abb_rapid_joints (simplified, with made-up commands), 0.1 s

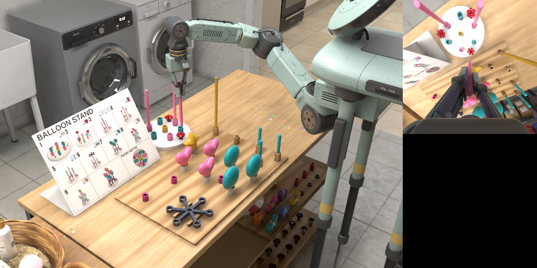R joints 27 115 -78 82 115 -104 91, 723 171 255, -2 1 -100, -50 -86 1, 8. Torso joints 607. Base. Camera -307 1350 1068, 52 -66 -54, -79 -62 -1
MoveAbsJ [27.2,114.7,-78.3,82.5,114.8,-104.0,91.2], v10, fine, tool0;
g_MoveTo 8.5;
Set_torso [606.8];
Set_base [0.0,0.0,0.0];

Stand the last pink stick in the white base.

MoveAbsJ [22.6,112.8,-81.3,76.1,110.5,-103.0,87.7], v300, fine, tool0;
g_MoveTo 0.0;
